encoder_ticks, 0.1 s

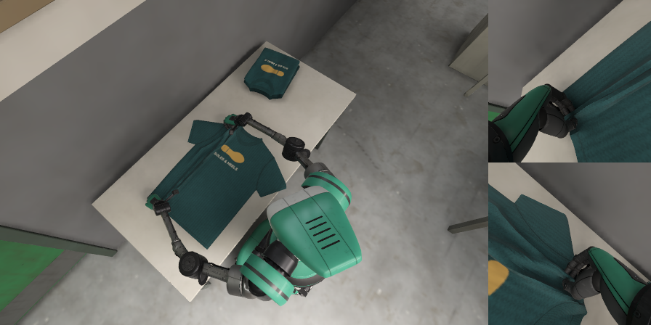R joints 62 31 -53 36 60 -41 -1, 687 -365 815, 1 0 -100, 100 -1 1, 9, tips 15 37 123, 21 61 125, 4 62 125, -12 60 122, -28 62 109. L joints 71 29 -84 49 58 -39 33, 689 237 815, 1 0 -100, -100 0 -1, 12, tips 15 -35 124, 21 -61 125, 4 -62 125, -12 -60 122, -28 -62 109. Torso joints 293. Base. Camera 100 247 2248, 24 -31 -92, -79 -62 0
2756,2399,1439,2454,2734,1587,2039,9,15,37,123,21,61,125,4,62,125,-12,60,122,-28,62,109,2857,2374,1096,2603,2702,1605,2420,12,15,-35,124,21,-61,125,4,-62,125,-12,-60,122,-28,-62,109,293,0,0,2048

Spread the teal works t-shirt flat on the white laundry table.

2757,2391,1440,2438,2737,1590,2029,0,17,57,115,20,49,121,4,56,123,-12,57,122,-28,60,109,2855,2369,1095,2593,2707,1605,2413,0,18,-59,115,20,-49,121,4,-56,123,-12,-57,122,-28,-59,109,293,0,0,2048
